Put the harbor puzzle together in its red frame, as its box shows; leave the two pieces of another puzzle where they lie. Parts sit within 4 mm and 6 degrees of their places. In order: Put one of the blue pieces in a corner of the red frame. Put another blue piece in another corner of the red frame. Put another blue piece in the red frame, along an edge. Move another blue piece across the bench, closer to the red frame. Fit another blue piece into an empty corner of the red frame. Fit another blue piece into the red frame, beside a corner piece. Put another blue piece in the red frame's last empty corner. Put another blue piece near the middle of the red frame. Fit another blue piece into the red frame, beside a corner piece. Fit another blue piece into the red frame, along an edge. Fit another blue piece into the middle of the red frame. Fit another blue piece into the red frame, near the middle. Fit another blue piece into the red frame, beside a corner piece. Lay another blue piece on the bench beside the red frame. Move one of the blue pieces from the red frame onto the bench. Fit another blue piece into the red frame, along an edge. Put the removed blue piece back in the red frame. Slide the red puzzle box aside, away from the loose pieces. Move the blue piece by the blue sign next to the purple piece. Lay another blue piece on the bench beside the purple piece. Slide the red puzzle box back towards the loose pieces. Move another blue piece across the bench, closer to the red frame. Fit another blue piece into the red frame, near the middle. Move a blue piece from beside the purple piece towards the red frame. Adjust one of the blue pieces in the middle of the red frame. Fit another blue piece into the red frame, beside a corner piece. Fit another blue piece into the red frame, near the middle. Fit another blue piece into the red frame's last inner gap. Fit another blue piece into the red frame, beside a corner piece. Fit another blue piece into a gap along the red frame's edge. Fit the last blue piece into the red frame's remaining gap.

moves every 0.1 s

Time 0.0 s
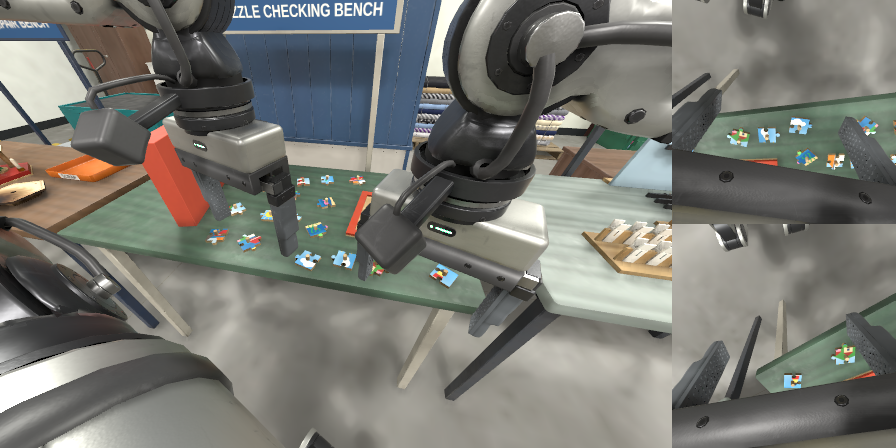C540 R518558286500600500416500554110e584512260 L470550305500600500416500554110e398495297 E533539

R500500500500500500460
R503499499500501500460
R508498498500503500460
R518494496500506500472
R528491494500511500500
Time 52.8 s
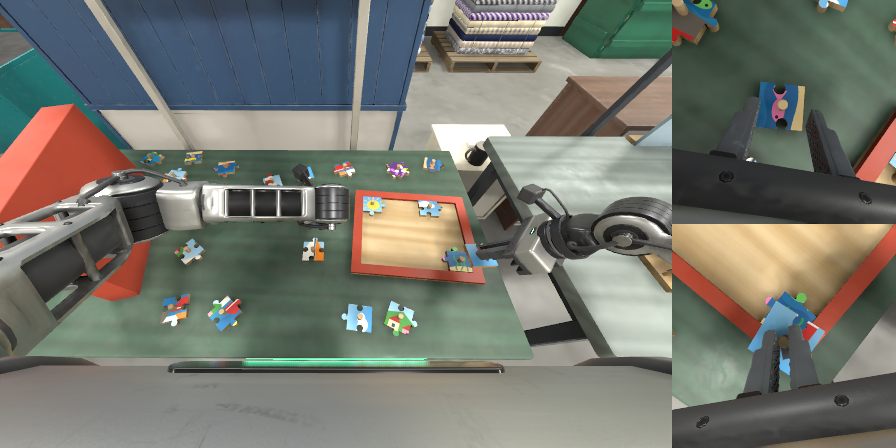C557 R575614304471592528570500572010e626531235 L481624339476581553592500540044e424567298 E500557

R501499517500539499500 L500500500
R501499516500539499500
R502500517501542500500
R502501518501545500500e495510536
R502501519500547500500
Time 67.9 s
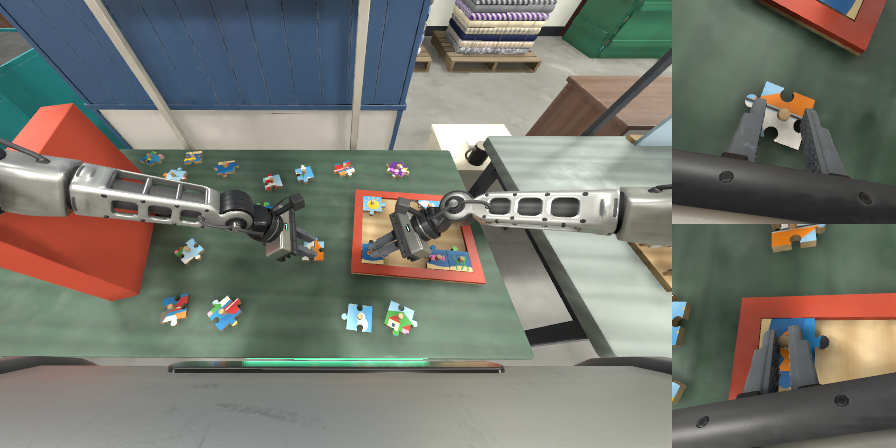C557 R518630312429570491488500599010e606552282 L482631316556582509516500401033e394545292 E500557

L503505500
R500502500500500499517 L501502500500500500478
hold
hold
hold
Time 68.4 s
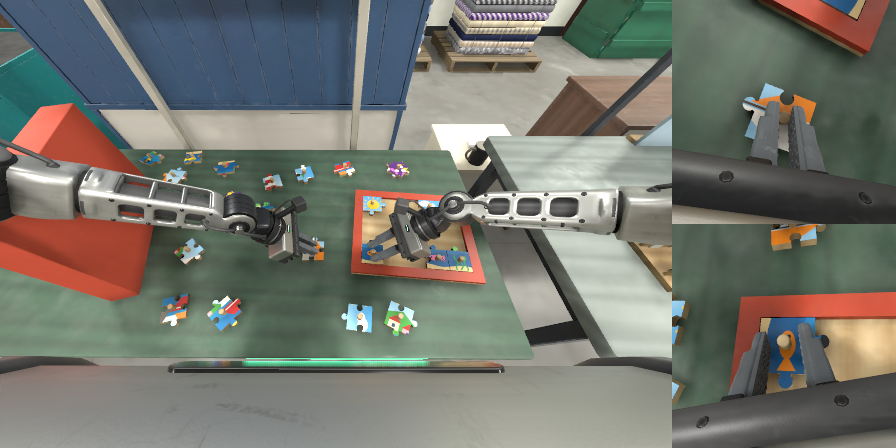C557 R518631312430571491488500599027e605552282 L483633316557582509516500401010e395547293 E500557

R500499500 L499500500
R500493500 L499495500
R501486499500499500517 L500487500
R503477494501497498500 L503476501e498484502
R505472487501494496500 L507469502500501500500
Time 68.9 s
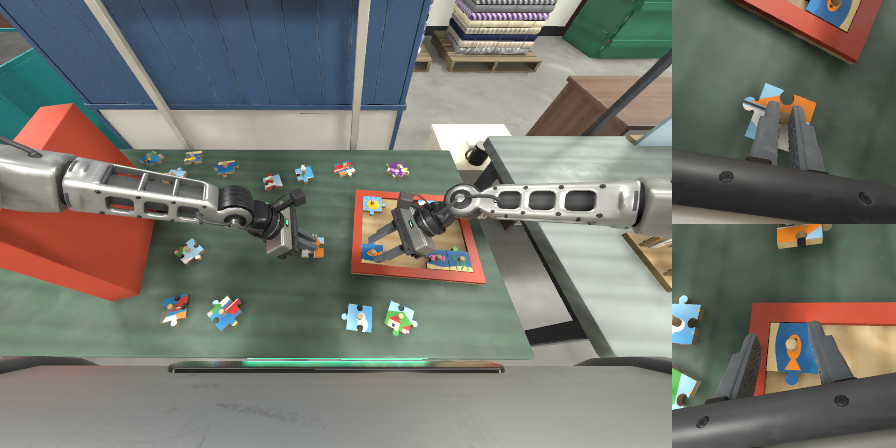C557 R519623310431572490485499599044e607548282 L483626316557582509516500401010e394543292 E500557

R510476476502489492500 L514469505
R515485464502483489500 L524473508500501500500
R521493451504477486500 L534481511500501500500
R525500443507473483500 L541488513500502500500
R524507445508475485500 L550492516e543501524
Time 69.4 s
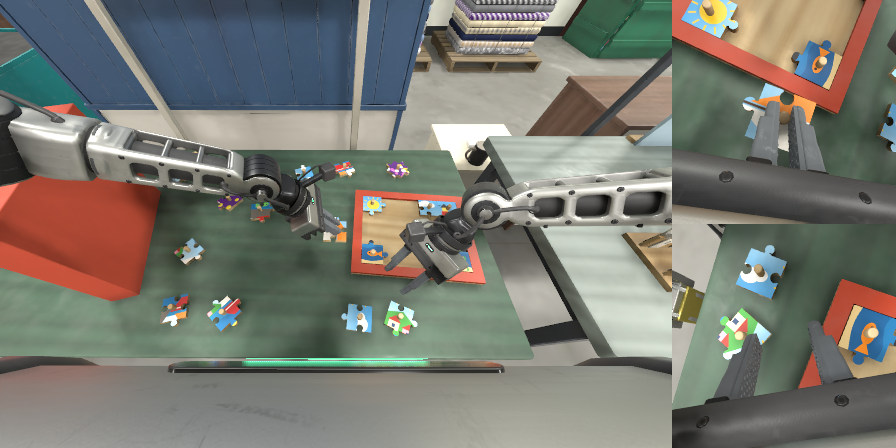C557 R527618290454586477454499589044e612537279 L497615320557582507513500401010e403539300 E500557

R520512454506481489500e504502494 L557494519501502500500e552501524
R513514470503488493500e502509496 L561497520501502500500
R506513485502494497500e500508499 L561500519500502500500
R502508495 L560503519500502499500
R500503498 L559506519501502499500
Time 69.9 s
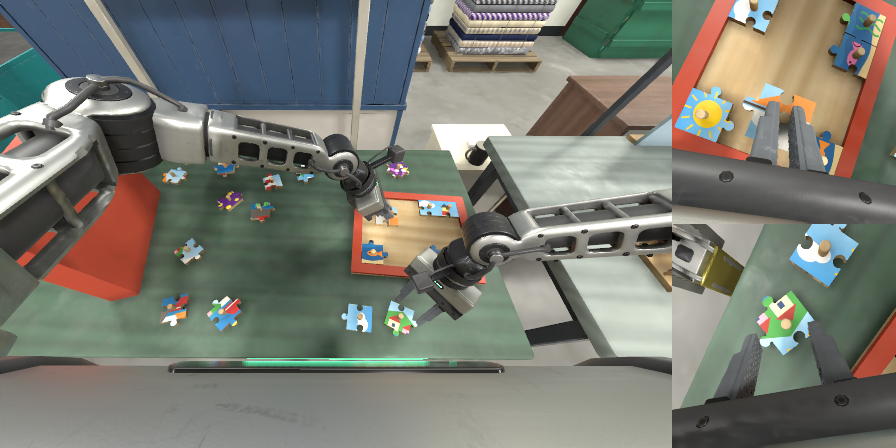C557 R533624276469592475437499578044e613539277 L532614331557582505509500400010e433542309 E500557

L553510517501502500500
L544513515
L530519511
L518524507
L508522504
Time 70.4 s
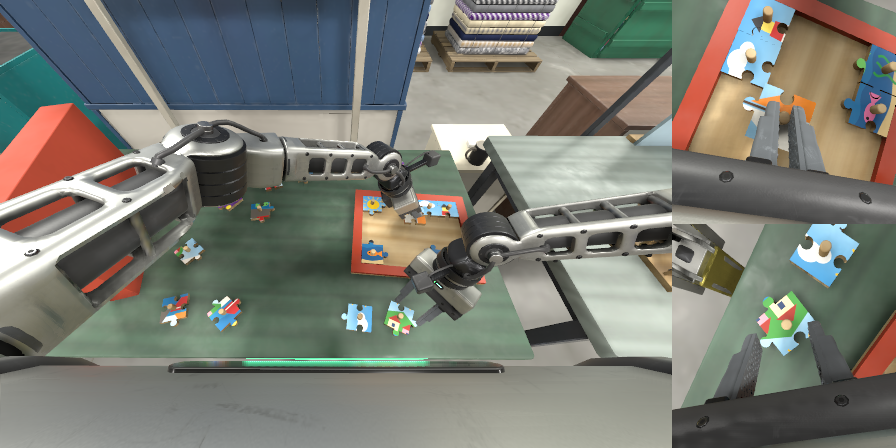C557 R533624276469592475437500578044e612539277 L549622336557582504507500400010e456553305 E500557

L502516502
L499509501
hold
hold
L500501500
hold
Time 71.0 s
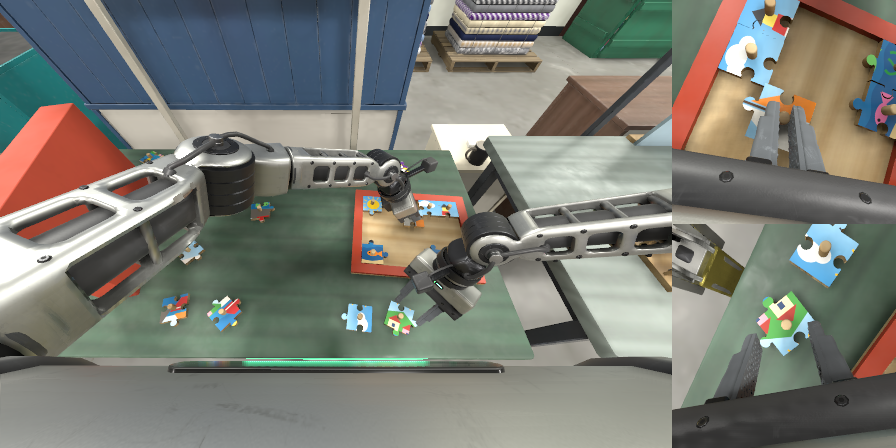C557 R533624276469592475437500578044e612539277 L550627337557582505508501400010e458556303 E500557

hold
L500500499500501500500
L499501498
L499502499
L500503500
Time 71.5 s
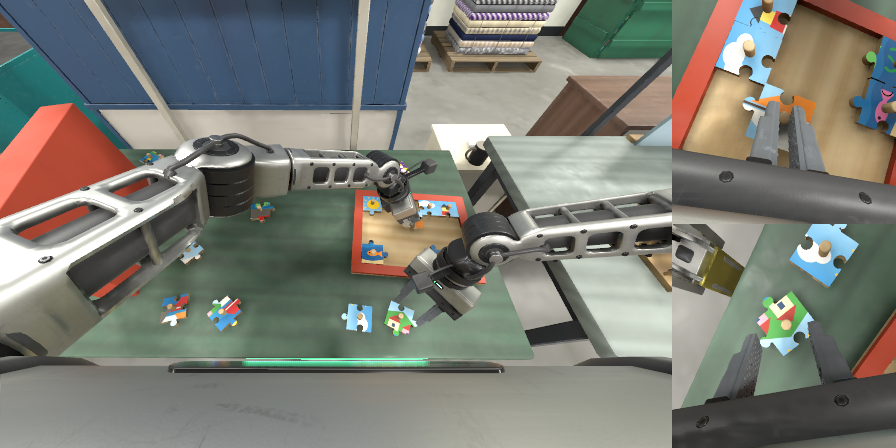C557 R533624276469592475437500578044e613539277 L550627337557582504507501400010e458556303 E500557

L500504500
L500504500
L500505500
L501505500
L500506500
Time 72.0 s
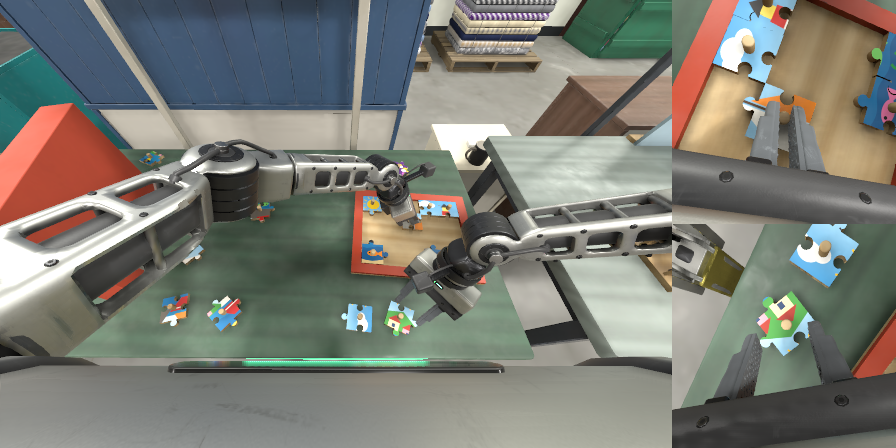C557 R533624276469592475437500578044e613539277 L550630337557582504507500400010e459558302 E500557

L500505500
L500503500
hold
hold
R499504499500500500489
R497509499
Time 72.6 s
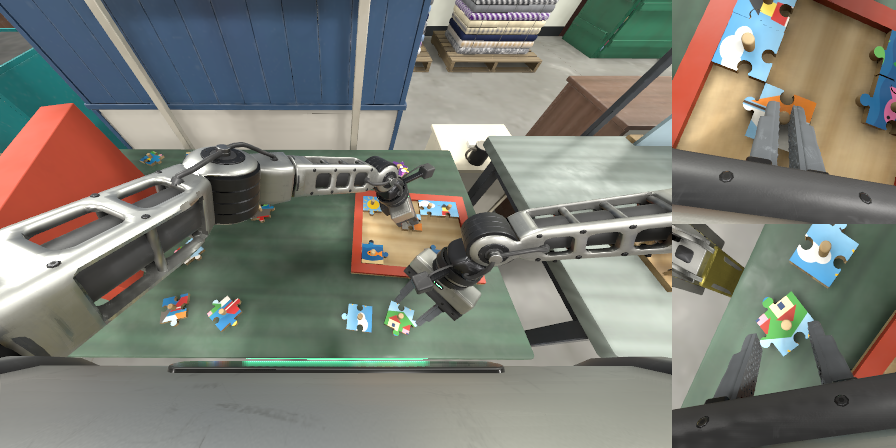C557 R533624276469592475437499578034e612539278 L550631337557582504507500400010e460559302 E500557

R495516498499500500500
R494520497
R495517497
R497512498500500500489
hold
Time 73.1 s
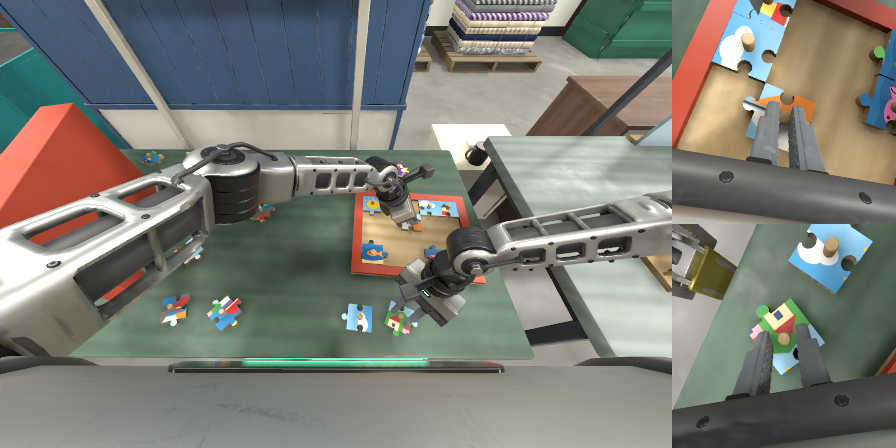C557 R531632274469591474437500578022e609545281 L550630337557582504507500400010e460559302 E500557

R500502500500500500478 L500502500500500500517
hold
hold
hold
L500499499
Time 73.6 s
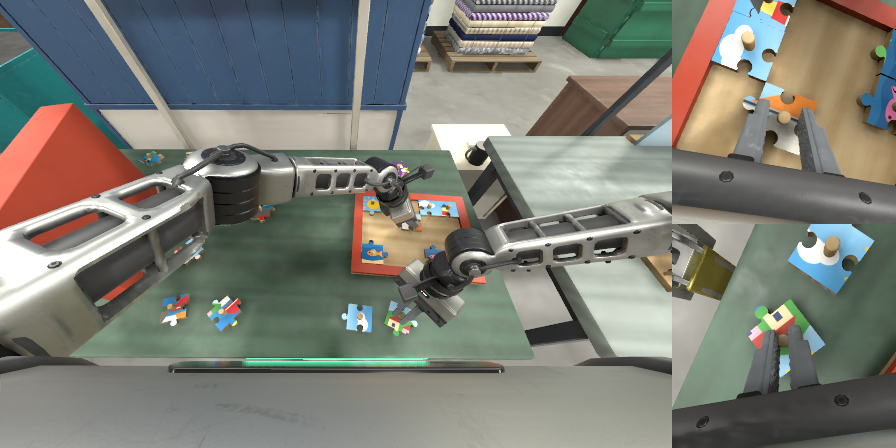C557 R530633274469591474437500578010e609545281 L550631337557582504507500400027e460559302 E500557

L500494499
L499486501500500500517
L495475501
R500499500 L488468499500500501500
R500495500 L474465498499500503500
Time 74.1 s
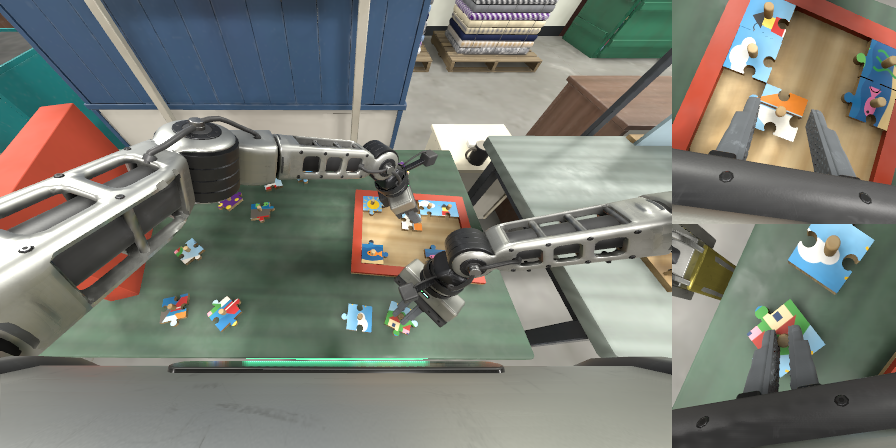C557 R530633274469591474437500578010e609545281 L547621336557582505507501400044e454552306 E500557

R500488500 L460467497499500504500
R499478502 L449468497499500505500
R498471505500498500500 L443470496499500506500e450467504
R498470513500497500500 L441470496499501507500e451467499
R497473522500496500500 L441471495499501507500e453469495
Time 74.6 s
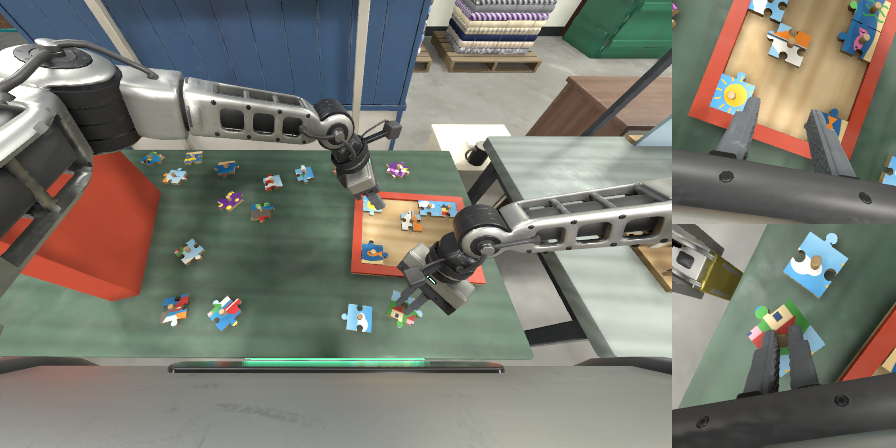C557 R530622277469591474435500576010e610539280 L521605335549587504507501400044e429535309 E500557

R496481531500495500500 L441471495499500507500
R494488539500494500500e486490518 L441471496499500508500
R492492549500493500500 L441470496499500509500
R491494556500492500500 L441471496499500509500
R491498559500491500500 L440471496499501509500
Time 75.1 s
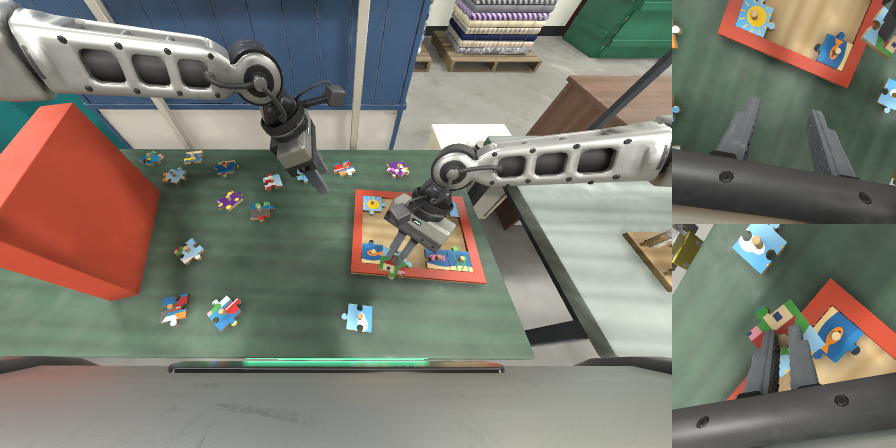C557 R526614303473591469426500567010e602535290 L487587332535594504507501400044e406521301 E500557

R492501560500490500500 L440472496498501509500
R492504560501490500500 L439473496498500509500
R492507558501492500500e460508524 L438475496499500509500e468487471
R493511552501494500500 L437477496499500508500e471488470
R494514543501495500500 L437479496499500508500
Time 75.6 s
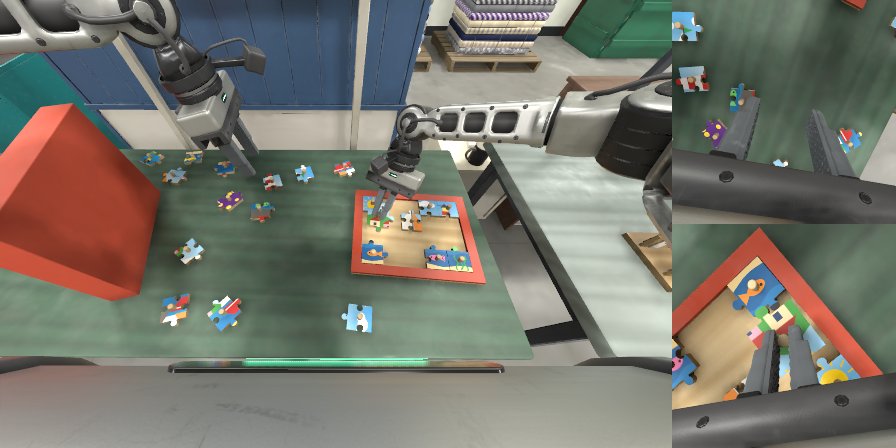C557 R522617330477591465417500556010e583539302 L458575330522598502507501400044e388514286 E500557

R497520529501497499500 L437479495499501508500
R499524517501498499500 L437479495499501508500
R501522508 L437478496499500508500
R501515503 L437478496499500508500
R501508500 L436478496499500507500
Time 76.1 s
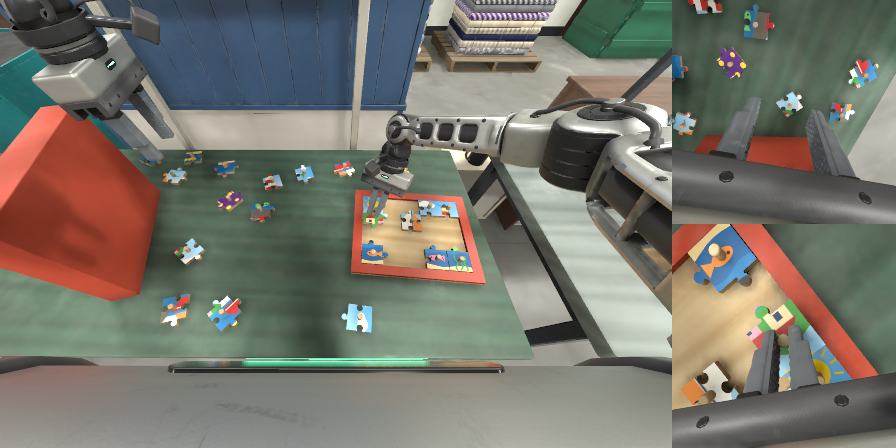C557 R521627339479591465415500553010e572547305 L425564328508600501507501400044e376515270 E500557

R500504500 L438479496499500506500e488500475
L444481497499500505500
L454484497499500504500
L467489498
L480494499
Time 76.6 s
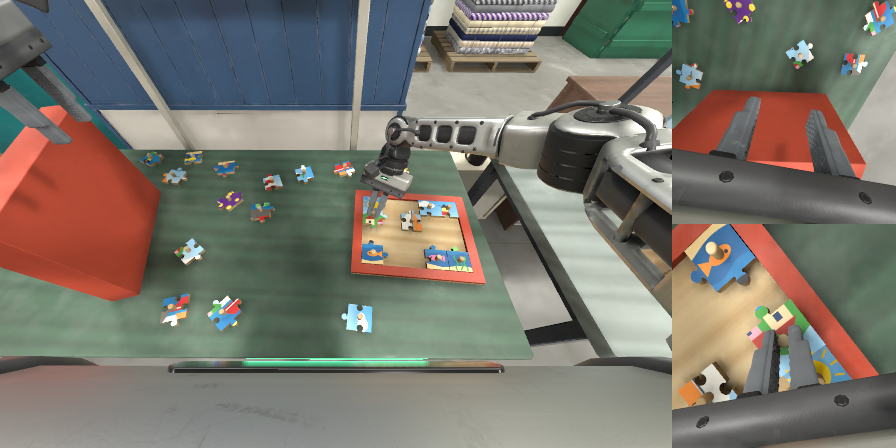C557 R521628339479591465415500553010e572547305 L398554326501600500507500400044e372516261 E500557

L491497500
L497499500
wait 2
R500501499 L500500500
R500502499
R500504499
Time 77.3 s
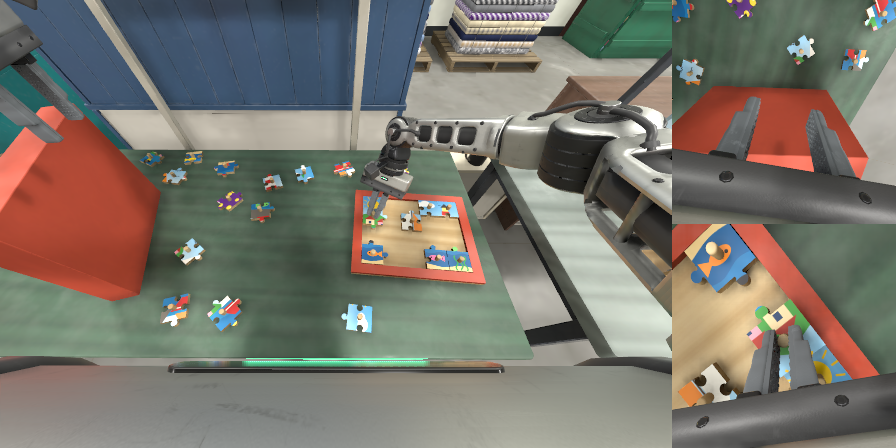C557 R521628338479591466415500553010e572547305 L396554326501600500507500400044e371516260 E500557

R500504500
R500505500
R500505500
R500506500
R500505500
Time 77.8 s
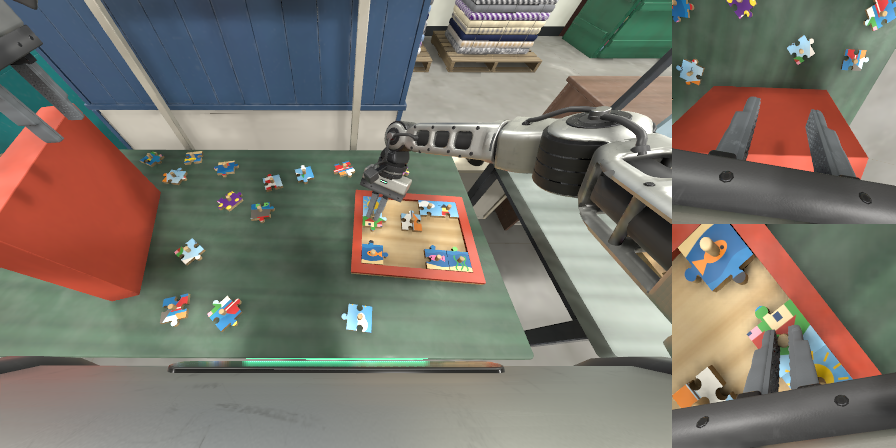C557 R521631338479591465415500553010e571549305 L396554326501600500507500400044e371516260 E500557

hold
hold
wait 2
R500501500500499500517
hold
hold
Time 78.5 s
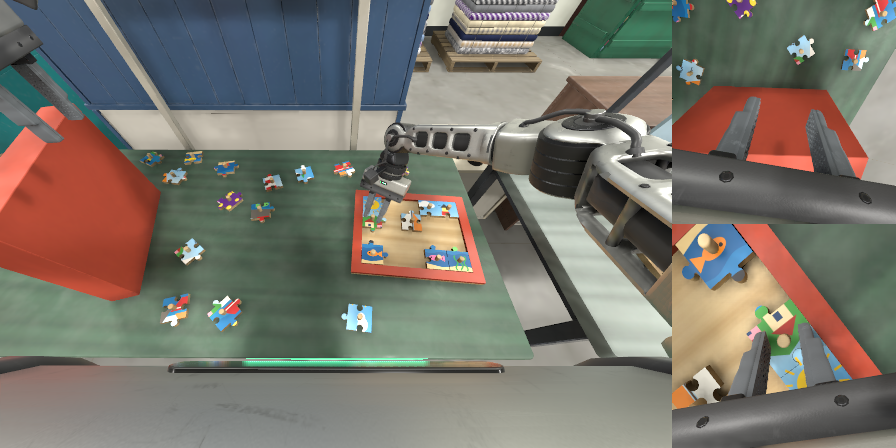C557 R521632338479591465415500552027e570550305 L396554326501600500507500400044e371516260 E500557

hold
R500497500
R500490500
R500481497500499500517
R499473492500496500500
R497472484500493500500
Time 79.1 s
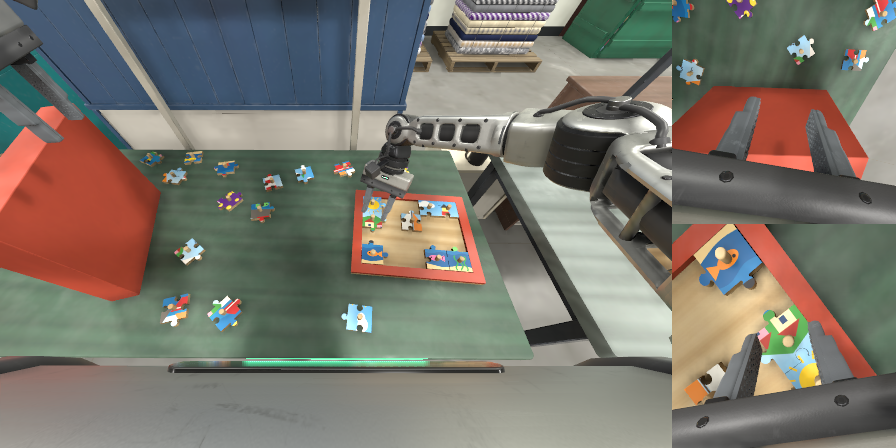C557 R521624337480591465413500550044e574545305 L396554326501600500507500400044e371516260 E500557

R495478474500489500500
R492485461499483500500
R490490448499477500500e507488499
R488494440500472500500e501490501
R487498436500468500500e494494503
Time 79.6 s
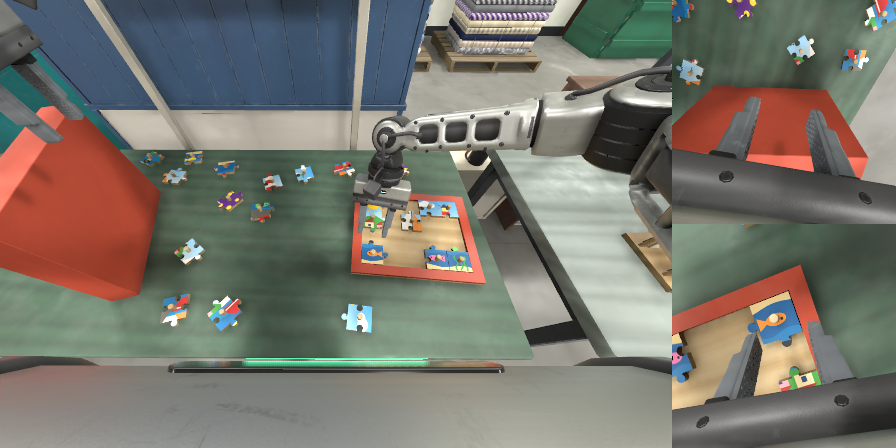C557 R517617314493592461402500517044e579538304 L396554326501600500507500400044e371516260 E500557

R487501434499467500500e487498505
R487505434499468500500e478502507
R488508439499472500500
R489511448499479500500
R492513462499487501500
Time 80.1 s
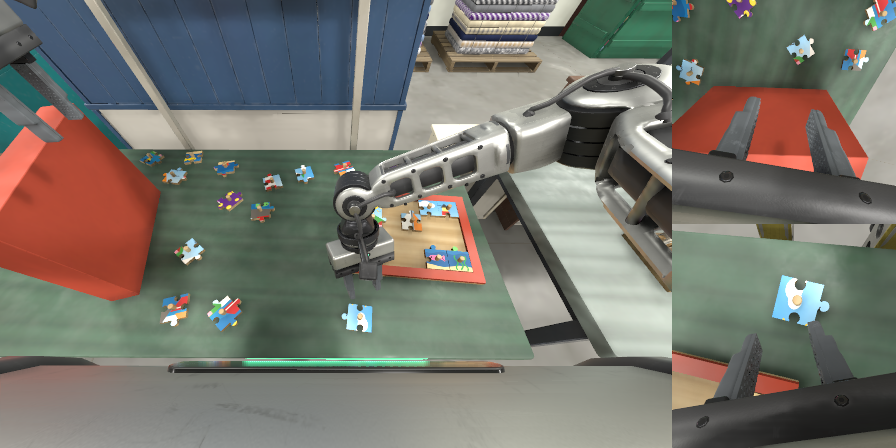C557 R511619284513591462405500468044e568540307 L396554326501600500507500400044e371516260 E500557

R496514478500493501500
R498510491500497500500
R499504497
hold
hold
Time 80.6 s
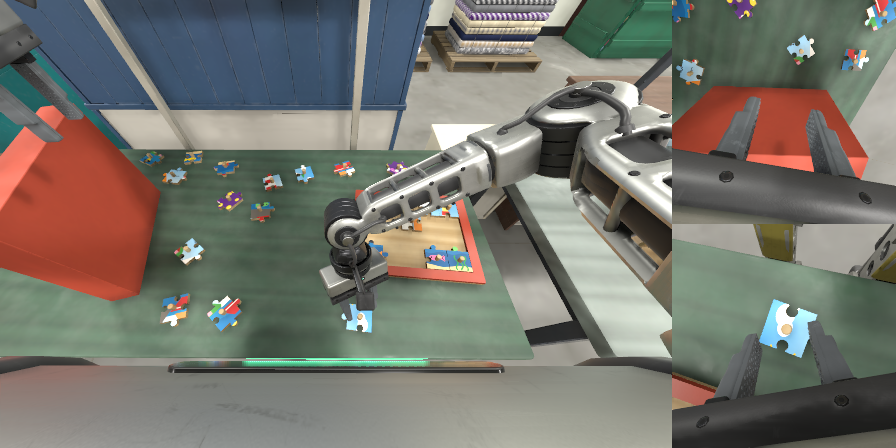C557 R509624276517591463409500459044e564543308 L396554326501600500507500400044e371516260 E500557

hold
R500505500500500500489
R500510499
R500516497
R501520496
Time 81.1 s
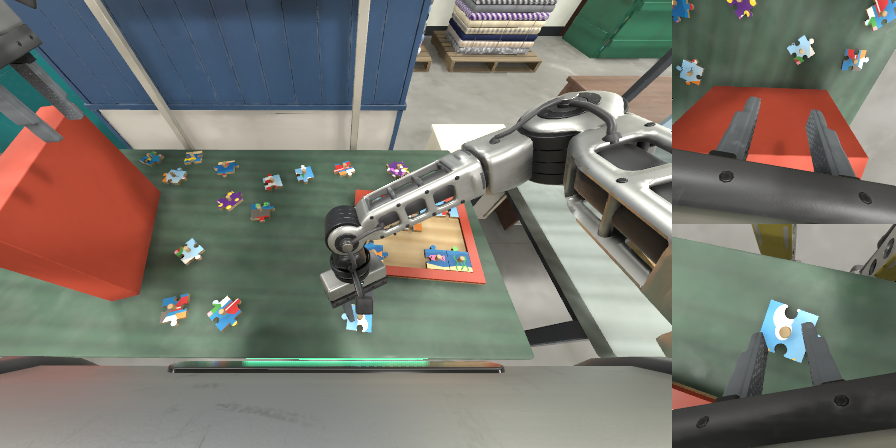C557 R509629275517591463409500459033e563546307 L396554326501600500507500400044e371516260 E500557

R501518496
R501513497500500500489
hold
R501502500500500500478
hold
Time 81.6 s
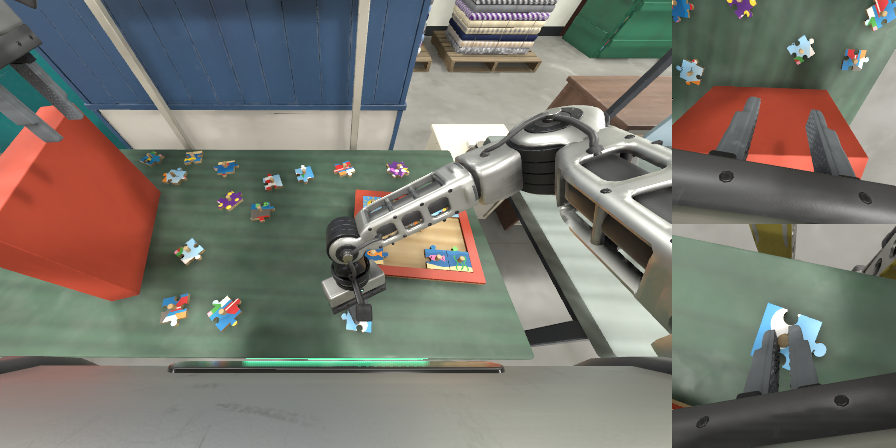C557 R509633274517591463409500459010e563549307 L396554326501600500507500400044e371516260 E500557

hold
R500500500
R500499500
R500494500
R500487500500502500500
R500476502500511500500
R502469506500522500500
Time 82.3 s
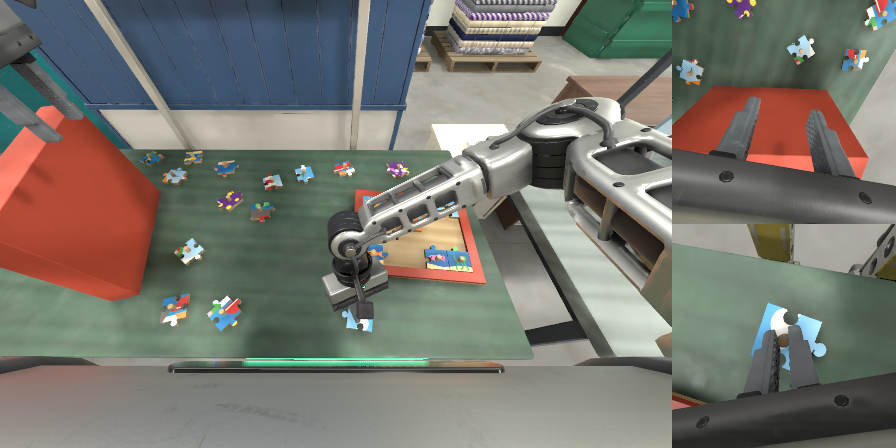C557 R509629274516591462408500461010e565546307 L396554326501600500507500400044e371516260 E500557

R505469515500534500500e539478494
R508474523499543500500
R509482529499547500500
R509491530500548500500
R509495530500549500500
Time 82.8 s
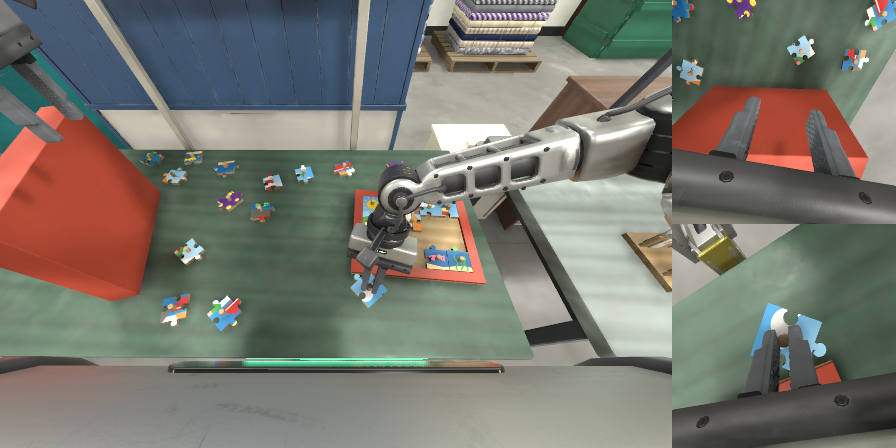C557 R513616285487591461405500531010e588538300 L396554326501600500507500400044e371516260 E500557

R509496529500550500500e534493478
R509497528500549500500
R509497528500549500500
R509498527500549499500
R509498527500550499500
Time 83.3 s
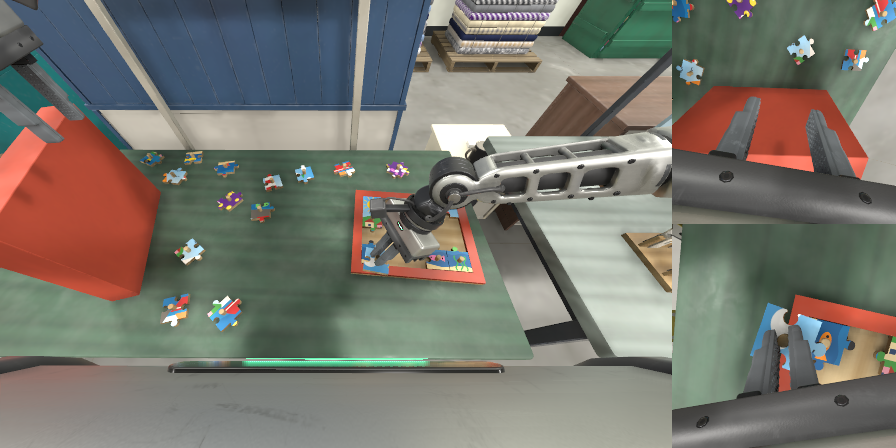C557 R518614301461591489474500597010e603536288 L396554326501600500507500400044e371516260 E500557

R509498526500550500500
R509499526500550500500
R509500526500550500500
R509500526500550500500e497511501
R510500527500550500500e492512506
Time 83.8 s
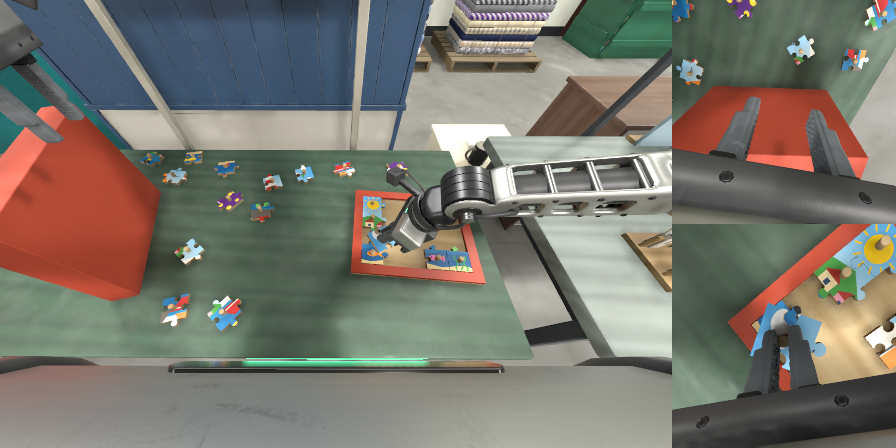C557 R523614315468591524560501580010e607540284 L396554326501600500507500400044e371516260 E500557

R510501527500550500500e488514510
R511502527500550500500e483516513
R511502527500550500500e478515516
R511503527500550500500e474514518
R511504528500550499500e471513519
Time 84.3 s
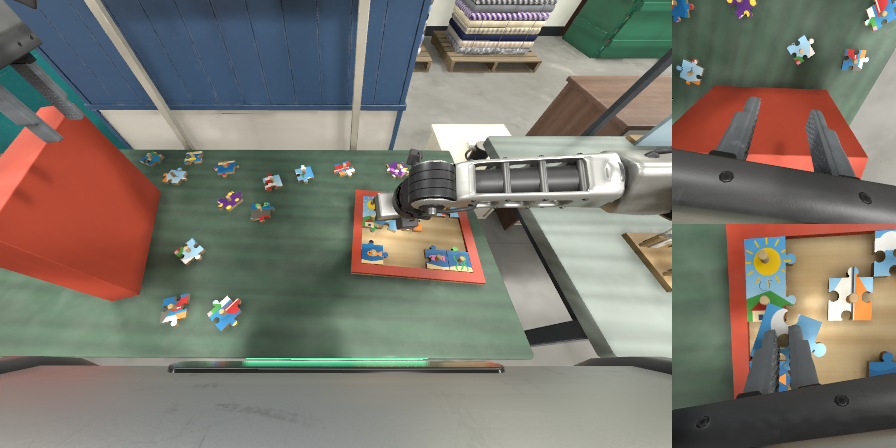C557 R528615328495592540599501510010e597548291 L396554326500600500507500400044e371516260 E500557

R512504530500550499500e470512518
R512504531500550500500e469511516
R513507532501549500500e468512514
R513511533501545500500e468511512
R510518527500535500500
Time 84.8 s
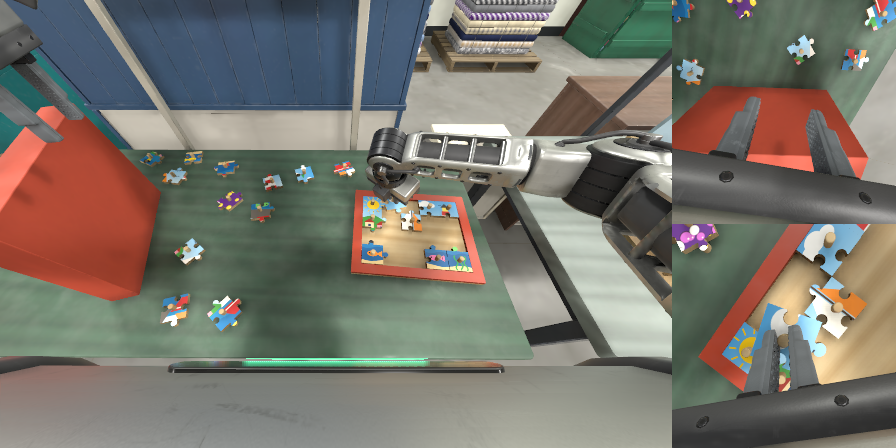C557 R535618346531591525563500423010e581554300 L396554326500600500507500400044e371516260 E500557

R507523518500524500500
R504521509501512500500
R502516503501504500500
R500509501
R500504500
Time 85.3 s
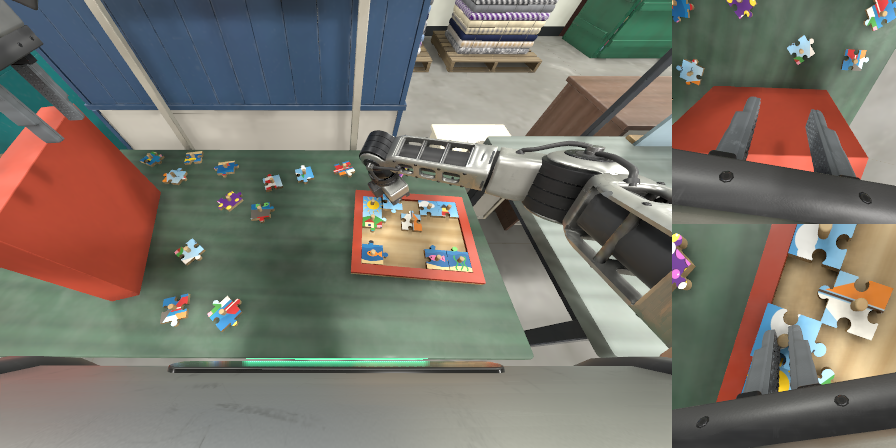C557 R537627351536591518544500410010e573559301 L396554326500600500507500400044e371516260 E500557

hold
hold
R500501500
R499503499
R499504499
R500504500
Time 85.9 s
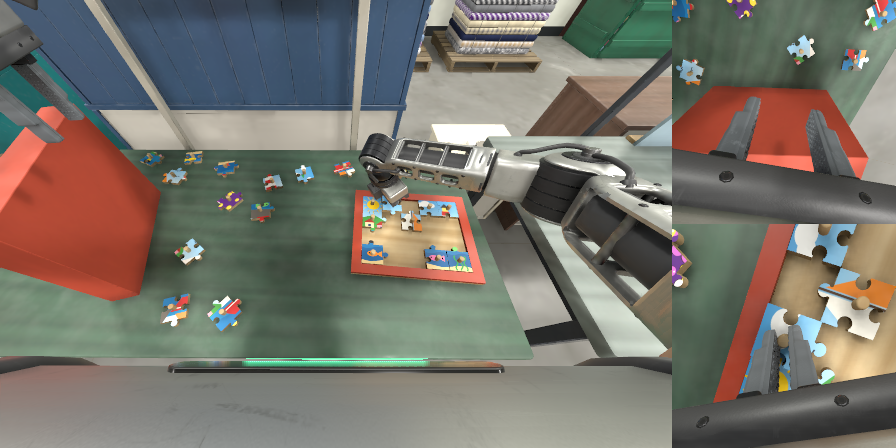C557 R537629351536591518544500410010e573559300 L396554326501600500507500400044e371516260 E500557

R500504500
R500505500
R500505500
R500505500
R500504500
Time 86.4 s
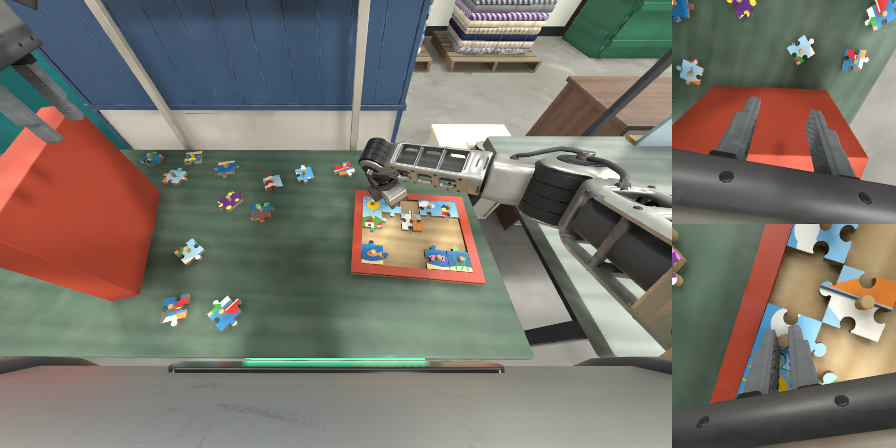C557 R537631351536591518544500410010e573560300 L396554326501600500507500400044e371516260 E500557

hold
hold
hold
R500502500500499500517
hold
hold
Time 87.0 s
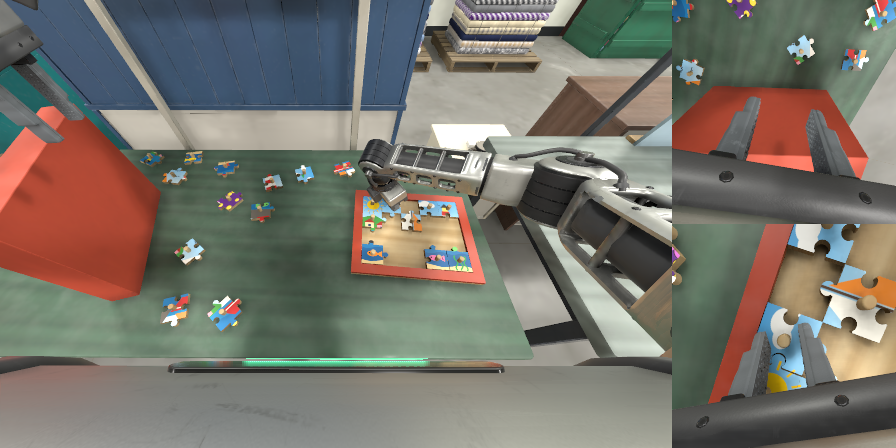C557 R537632351536591518545500411027e573561300 L396554326501600500507500400044e371516260 E500557

hold
R500497500
R500492500
R499483502500498500517
R496475505501493499500
R491473511502486497500
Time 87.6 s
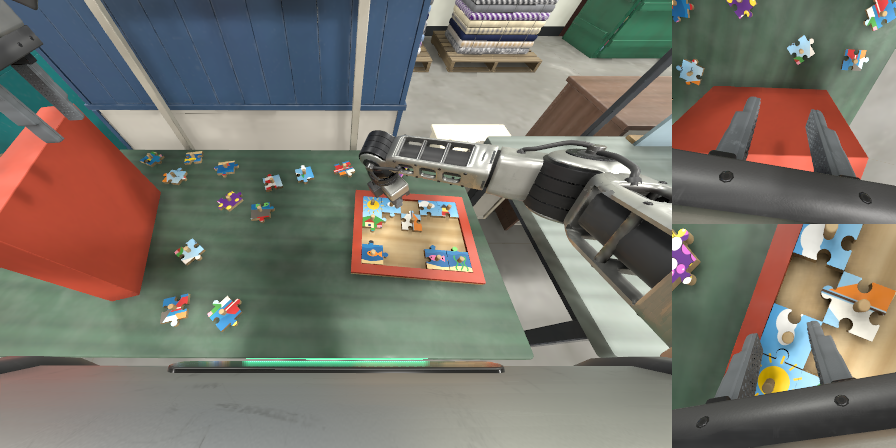C557 R536625352536591520549500413044e574558301 L396554326501600500507500400044e371516260 E500557

R485478517503479495500
R479485525505471494500
R474491531507462494500
R471496534508457494500
R470499535510455495500
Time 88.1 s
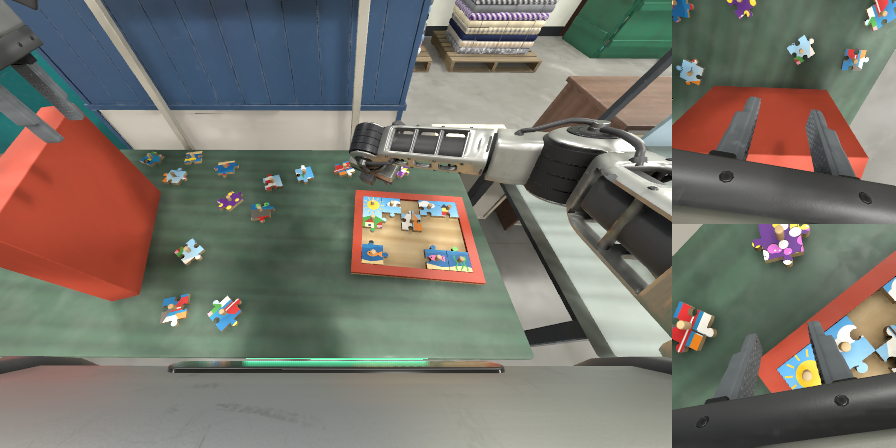C557 R527618364528585544585500447044e571552304 L396554326501600500507500400044e371516260 E500557

R469502535511454497500
R469504535511453500500e506495500
R470507534510457501500
R472511532508464502500
R477514524506475502500
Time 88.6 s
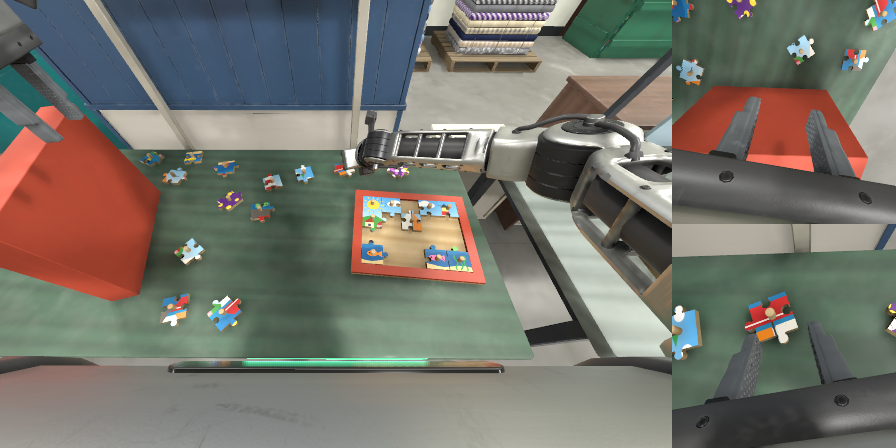C557 R509621384480574565596500530044e569551305 L396554326500600500507500400044e371516260 E500557

R487513515504487502500
R495510506
R499504502501499501500
hold
hold
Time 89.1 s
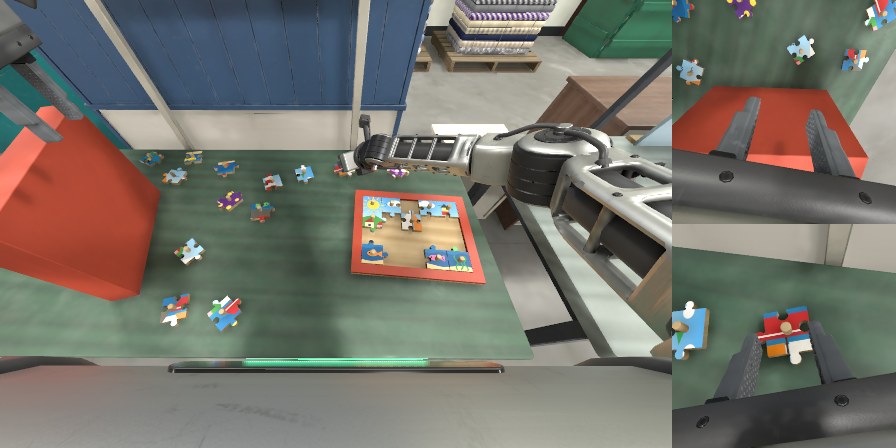C557 R505625388471570565591500541044e565554305 L396554326501600500507500400044e371516260 E500557

R499504503499500500489
R498508506
R496513510
R495517512
R496515510
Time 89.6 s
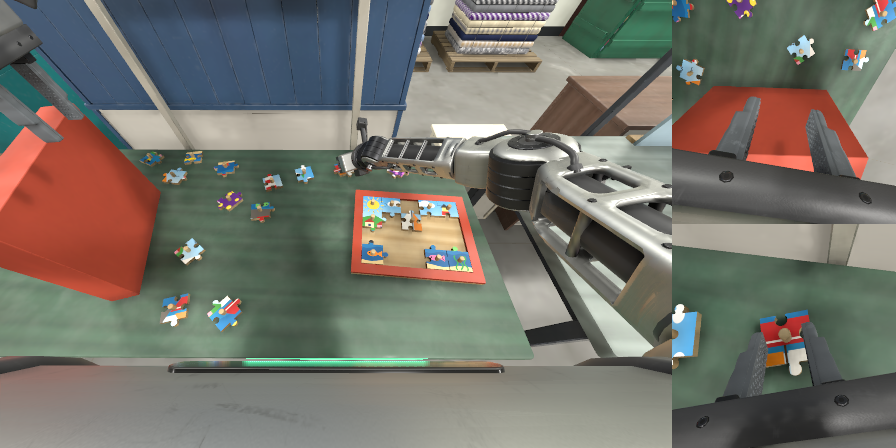C557 R504630391471571564591500541033e557557305 L396554326500600500507500400044e371516260 E500557

R497510506500500500489
R499505503
R500502501500500500478
hold
hold
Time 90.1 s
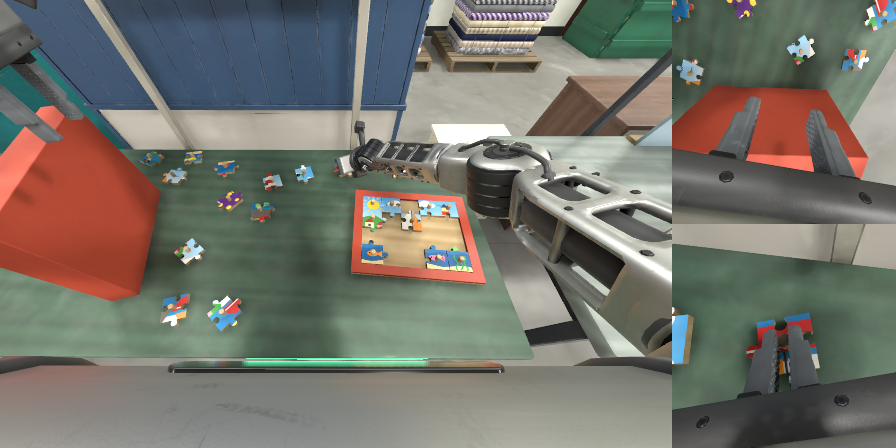C557 R503633393471571564591500541010e553559304 L396554326501600500507500400044e371516260 E500557

R500500500
R500499500
R500494500
R500487500501499500500
R501477498500495500500
R503469495500489500500e527475506
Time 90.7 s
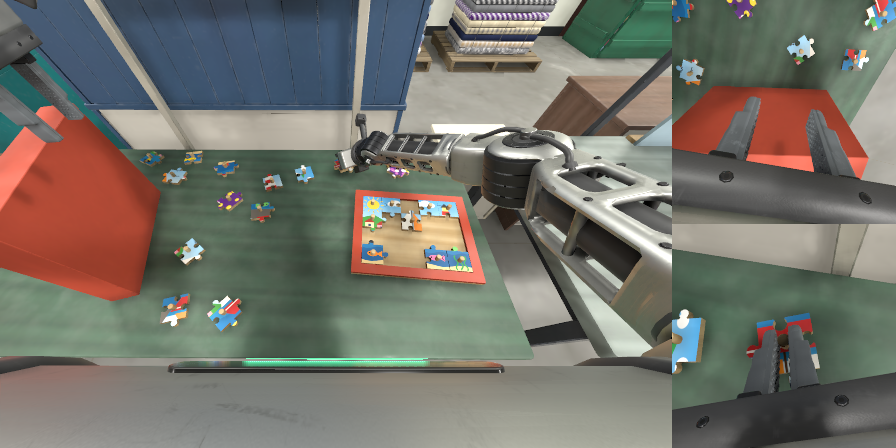C557 R503625392468571563589500546010e557555305 L396554326501600500507500400044e371516260 E500557

R508469488500482500500
R512475480499478500500
R513483476499476501500
R513489475500475501500
R514494475500475501500
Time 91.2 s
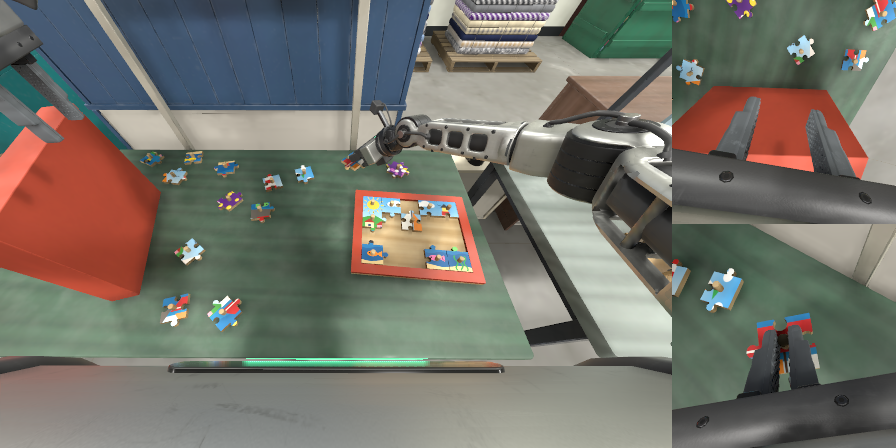C557 R509616383448571547567500574010e577550303 L396554326501600500507500400044e371516260 E500557

R515495474500472500500
R517495470500467500500
R519495467501463500500
R522497463501458500500
R524498460500453500500
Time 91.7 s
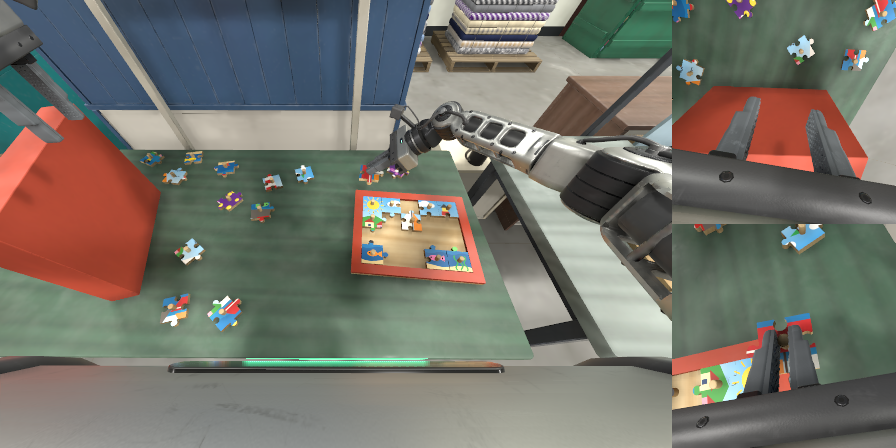C557 R520613365429571503504500600010e584556297 L396554326501600500507500400044e371516260 E500557

R524499459499451500500
R524500459500451500500
R526502458500451500500
R528504456500451499500
R529506454500451498500
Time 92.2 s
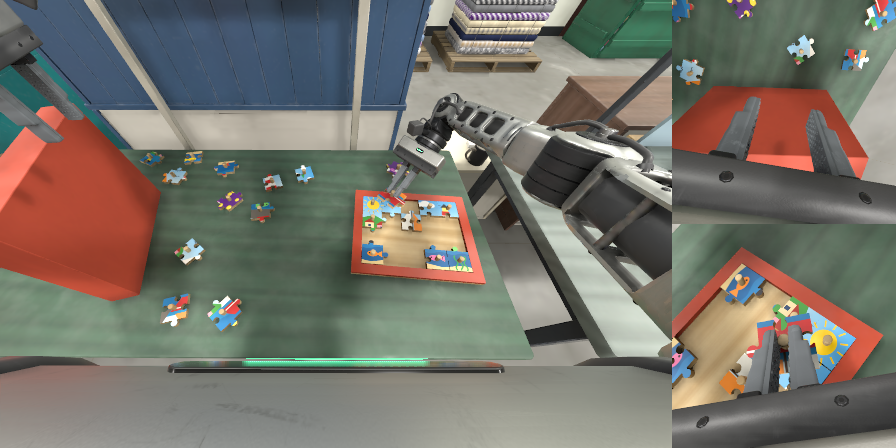C557 R533614342452570447425499566010e572554303 L396554326501600500507500400044e371516260 E500557

R531508453500452498500
R531511456500457499500
R528514461500465499500
R520520472500476499500
R512523483500486499500
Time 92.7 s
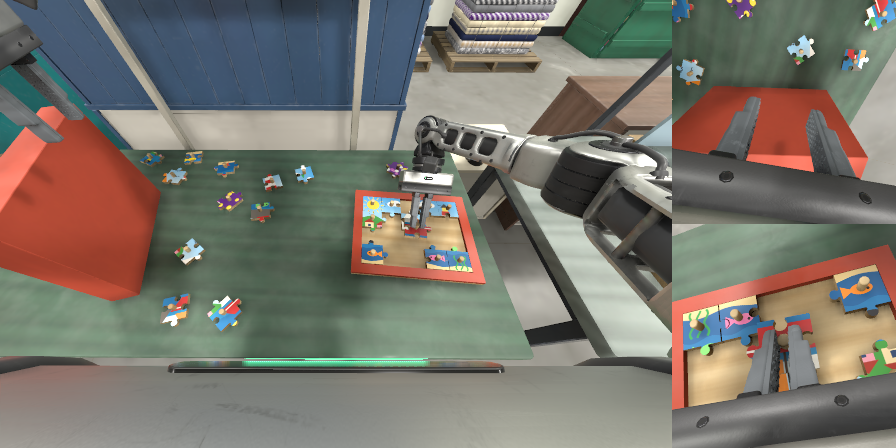C557 R546620324491571430401499512010e578555300 L396554326501600500507500400044e371516260 E500557

R506521492500494499500
R502516498
R500509500
hold
R500501500
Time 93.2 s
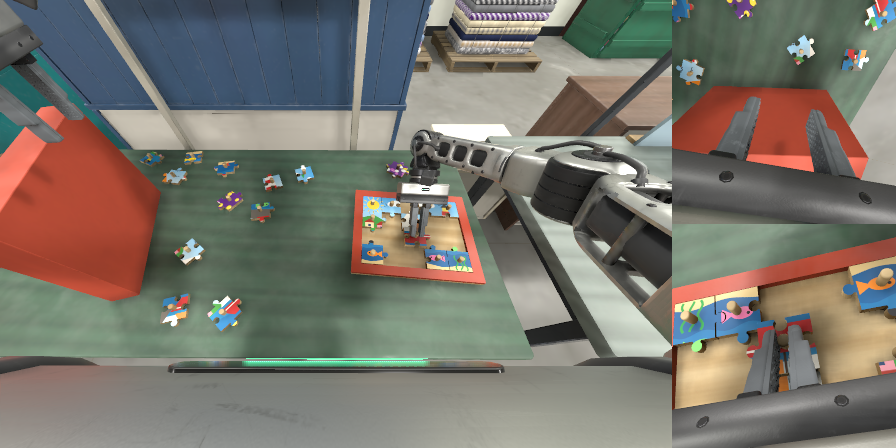C557 R547627321495571429400500507010e576558300 L396554326501600500507500400044e371516260 E500557

R501500501500500500500
hold
R500500500
hold
R499502500
R499503501500499500500
